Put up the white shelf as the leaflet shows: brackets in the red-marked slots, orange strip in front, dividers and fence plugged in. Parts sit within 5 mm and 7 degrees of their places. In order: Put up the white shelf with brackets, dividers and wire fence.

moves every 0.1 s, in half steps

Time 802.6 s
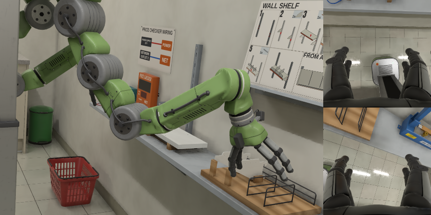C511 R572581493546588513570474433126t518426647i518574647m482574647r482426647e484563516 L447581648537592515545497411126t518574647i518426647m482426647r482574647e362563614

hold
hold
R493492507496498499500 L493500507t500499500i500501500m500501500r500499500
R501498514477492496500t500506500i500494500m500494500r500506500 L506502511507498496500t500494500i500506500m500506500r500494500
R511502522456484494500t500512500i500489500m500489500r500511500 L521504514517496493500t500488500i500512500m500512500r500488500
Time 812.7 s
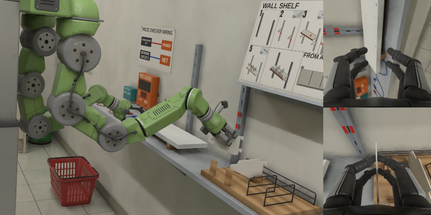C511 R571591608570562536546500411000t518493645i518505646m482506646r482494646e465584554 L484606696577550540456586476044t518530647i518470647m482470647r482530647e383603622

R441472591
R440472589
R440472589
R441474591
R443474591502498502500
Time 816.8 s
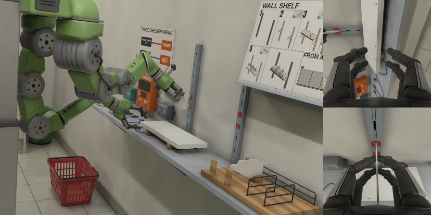C511 R527573706570562536545501411000t518493645i518505646m482506646r482494646e460549610 L484606697577550540456586476044t518530647i518470647m482470647r482530647e383603623

R509496502
R513494506
R515498505
R515496505
R510496500
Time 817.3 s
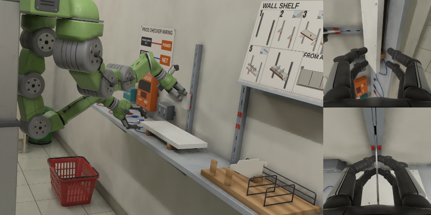C511 R530573708570562536545501411000t518493645i518505646m482506646r482494646e462545613 L484606697577550540456586476044t518530647i518470647m482470647r482530647e383603623

hold
hold
hold
R502504498
R502510498
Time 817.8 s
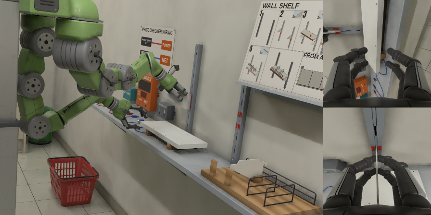C511 R530574708570562537546501411000t518493645i518505646m482506646r482494646e462545613 L484606697577550540456587476044t518530647i518470647m482470647r482530647e383603623

R502514498
R501514496i500462472m500460469
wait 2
R502504498
hold
Rt500521488i500469480m500468479r500533479
Rt500507497i500489495m500488495r500512495
R501502496t500499500i500501500m500500501r500499500
Rt500499500m500501500
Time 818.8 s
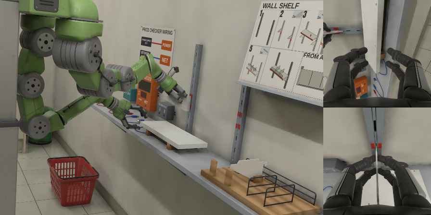C511 R530575708570561537546501411000t518492646i518506646m482507647r482493647e462546612 L484606696577550540456587476044t518530647i518470647m482470647r482530647e383603623

R499498496t500499499i500501499m500501499r500499499
R493482493t500498500i500502500m500502499r500499500
R484458489t500494500i500507500m500507500r500494500
R474430483t500488501i500513501m500513500r500487500
R471416475t500486501i500515500m500515500r500485500
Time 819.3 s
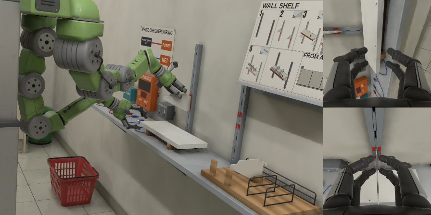C511 R528567707570561537546501411014t518484646i518514646m482515647r482486647e460546611 L484606697577550540456586476044t518530647i518470647m482470647r482530647e383603623

R486434448t500491501m500510500
R506464419t500496500
R523490402
R532506396
R534514393
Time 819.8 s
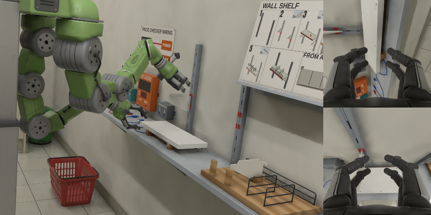C511 R530558686570561537546502411034t518475646i518525646m482525647r482475647e461555599 L484606697577550540456586476044t518530647i518470647m482470647r482530647e383603623

R534514393e508556439 Le500498502
R532514394498502498500
R532516394
R534514395
R534514393
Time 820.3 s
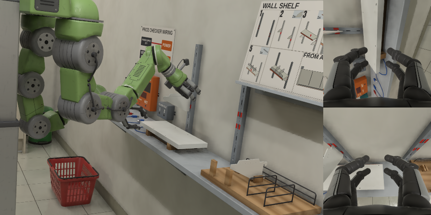C511 R538562661570561537546501411034t518475646i518525646m482525647r482475647e462569581 L484606697577550540456587476044t518530647i518470647m482470647r482530647e383603623

R534514393500500500500
R532514394
R532514396
R532514396500502498500
R532514396
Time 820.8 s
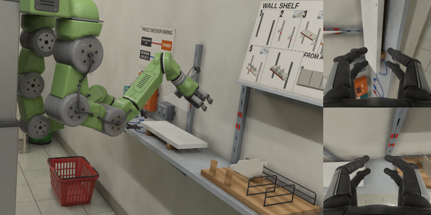C511 R548566629571560538546501411034t518475646i518525646m482525647r482475647e461576563 L484606696577550540456587476044t518530647i518470647m482470647r482530647e383603623

R532512396
R532514396
R533516398
R535518399500500498500
R537524401e500518467 Le500498500
